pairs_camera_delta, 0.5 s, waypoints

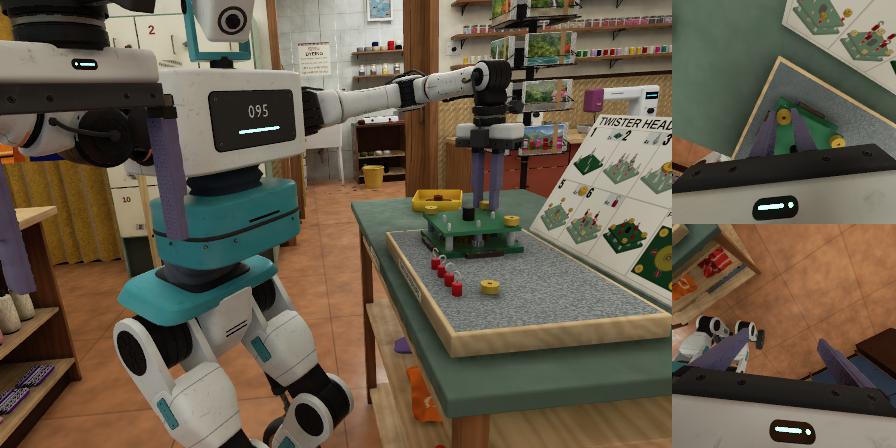R -201 22 382, 6 96 28, -57 26 -78, 128. L 323 -46 929, 6 96 27, 65 17 -74, 26. Base. Camera 333, -6 -96 -28

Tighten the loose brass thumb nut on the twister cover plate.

L: position x=+0 y=+0 z=+0 rotation rx=+3.9 ry=+62.8 rz=+18.1 grip=-26 | base forward=+0 left=+0 turn_left=+0.0
